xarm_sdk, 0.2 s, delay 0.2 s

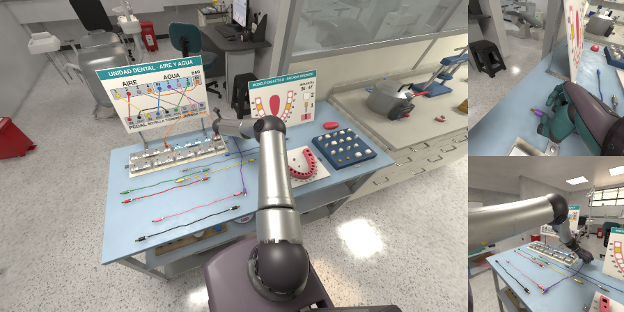R 786 -133 842, 45 6 -89, 13 -99 0, 8, tips 18 30 106, 18 63 107, 7 43 74, -10 40 66, -21 39 59. Base. Camera 16 127 1607, 60 -21 -77, -33 -94 0
arm.set_servo_cartesian([786.2, -133.2, 842.1, 179.9, -26.9, 7.3])
arm.set_gripper_position(71)
arm.move_thumb(17.5, 30.4, 105.7)
arm.move_index(17.7, 63.4, 107.4)
arm.move_middle(6.5, 43.4, 73.9)
arm.move_ring(-9.6, 40.4, 65.6)
arm.move_little(-21.1, 39.0, 59.2)
base.move(0.0, 0.0, 0.0)

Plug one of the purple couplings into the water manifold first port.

arm.set_servo_cartesian([795.8, -130.7, 815.0, 179.9, -27.0, 2.8])
arm.set_gripper_position(63)
arm.move_thumb(17.5, 31.0, 106.6)
arm.move_index(17.8, 62.8, 108.3)
arm.move_middle(6.6, 43.5, 74.5)
arm.move_ring(-9.6, 40.5, 65.7)
arm.move_little(-21.4, 38.9, 60.1)
